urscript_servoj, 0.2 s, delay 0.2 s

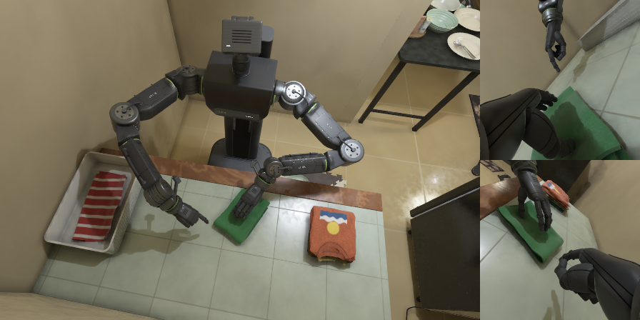R joints 102 33 -106 80 122 -52 -35, 582 -75 943, -1 -3 -100, 31 95 -3, 0, tips 28 66 79, 24 92 102, 4 34 54, -9 31 50, -19 31 46. L joints 68 58 -82 132 27 -52 60, 483 98 893, 30 -17 -94, -81 47 -34, 73, tips 12 -14 104, 18 -98 100, 3 -101 103, -11 -99 99, -26 -92 83. Torso joints 645. Base. Camera 809 122 1909, -46 -7 -89, -18 98 2
servoj([1.7871, 0.5701, -1.8576, 1.3999, 2.1227, -0.9020, -0.6077]) # right
rq_move(255) # right
set_thumb([0.028, 0.066, 0.079]) # right
set_index([0.024, 0.092, 0.102]) # right
set_middle([0.004, 0.034, 0.054]) # right
set_ring([-0.009, 0.031, 0.050]) # right
set_little([-0.019, 0.031, 0.046]) # right
servoj([1.1801, 1.0102, -1.4328, 2.3024, 0.4683, -0.9091, 1.0548]) # left
rq_move(24) # left
set_thumb([0.012, -0.014, 0.104]) # left
set_index([0.018, -0.098, 0.100]) # left
set_middle([0.003, -0.101, 0.103]) # left
set_ring([-0.011, -0.099, 0.099]) # left
set_little([-0.026, -0.092, 0.083]) # left
set_torso([0.645])
set_base([0.000, 0.000, 0.0000])

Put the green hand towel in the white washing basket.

set_thumb([0.027, 0.066, 0.079]) # right
servoj([1.1782, 1.0102, -1.4330, 2.3021, 0.4651, -0.9076, 1.0564]) # left
rq_move(16) # left
set_thumb([0.013, -0.011, 0.104]) # left
set_middle([0.004, -0.101, 0.103]) # left
set_base([-0.003, 0.000, 0.0000])
